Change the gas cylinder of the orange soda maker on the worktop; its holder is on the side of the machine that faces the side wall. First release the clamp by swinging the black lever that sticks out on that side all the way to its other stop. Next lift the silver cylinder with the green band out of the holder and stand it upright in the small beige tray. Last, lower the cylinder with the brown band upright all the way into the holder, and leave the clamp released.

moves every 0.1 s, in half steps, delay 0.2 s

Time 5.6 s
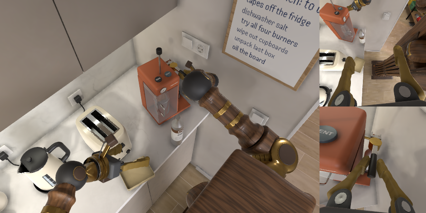C555 R524728463451552571582500557017e533647371 L478676330556564553581471449100e447633222

R455400575521500516500e509512520
R445412586521500516500
R444434588521500516500
R449452581520500513500
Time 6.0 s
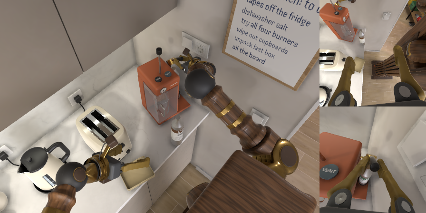C555 R516710474447538576582500557017e535643370 L479676330556564553581471449100e447633222

R461470565517500511500
R473480547512502508528
R488488526
hold
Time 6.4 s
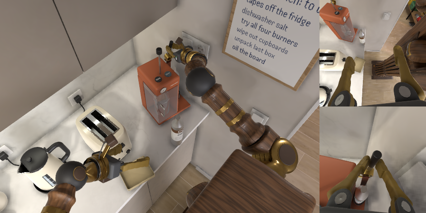C555 R509704486445529578582500557017e536647374 L478676330556564553581471449100e447633222

hold
hold
hold
R502498497
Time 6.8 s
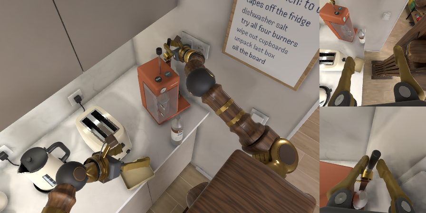C555 R507703488446527580582499557029e537649376 L479676330556564553581471449100e447633222

hold
hold
hold
R510508485495496497500
